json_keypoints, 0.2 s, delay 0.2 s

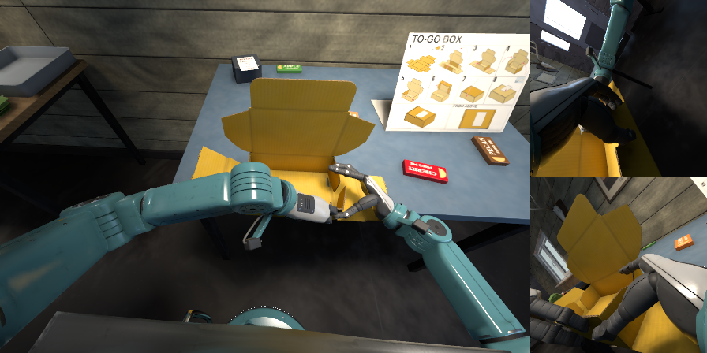R 450 -151 871, 1 99 -13, 98 2 18, 96, tips 15 -20 118, 21 108 123, 8 115 120. L 375 -80 862, 31 -8 -95, 1 100 -8, 56, tips 15 -11 124, 21 -82 126, 4 -82 125. Base. Head 4 54. Camera 150 6 1325, 59 4 -81, 7 -100 0
{"right": {"points": [449.2, -270.1, 886.4, 393.1, -152.1, 860.1, 507.1, -150.1, 881.5], "thumb": [15.0, -20.0, 118.5], "index": [20.5, 108.0, 123.2], "middle": [8.0, 115.5, 120.1]}, "left": {"points": [337.8, -70.3, 975.6, 375.3, -41.9, 858.8, 374.3, -117.8, 864.9], "thumb": [15.0, -11.0, 124.5], "index": [21.0, -82.2, 125.8], "middle": [3.9, -81.9, 125.1]}, "base": [0.0, 0.0, 0.000], "head": [0.070, 0.942]}

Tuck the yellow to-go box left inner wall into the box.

{"right": {"points": [448.4, -269.1, 878.6, 394.4, -149.3, 856.0, 509.4, -150.9, 870.9], "thumb": [14.9, -10.8, 121.5], "index": [20.4, 98.8, 125.8], "middle": [3.9, 111.4, 121.1]}, "left": {"points": [333.6, -69.4, 984.5, 371.0, -40.8, 867.6, 370.2, -117.0, 873.7], "thumb": [14.9, -11.1, 124.5], "index": [21.2, -81.9, 125.3], "middle": [3.9, -83.0, 126.1]}, "base": [-0.2, 0.0, 0.000], "head": [0.072, 0.942]}
